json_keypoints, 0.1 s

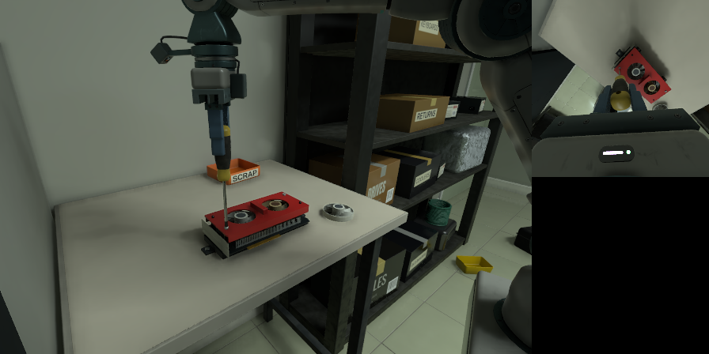R 573 245 218, -1 -1 -100, 56 -83 0, 31. Base. Camera 229 559 332, 58 -74 -35, -78 -62 0
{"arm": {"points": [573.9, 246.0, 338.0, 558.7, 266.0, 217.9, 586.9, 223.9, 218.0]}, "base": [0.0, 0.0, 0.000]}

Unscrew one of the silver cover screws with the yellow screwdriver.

{"arm": {"points": [574.2, 245.7, 334.8, 564.8, 251.6, 214.9, 580.7, 239.0, 214.8]}, "base": [-0.1, 0.0, 0.000]}
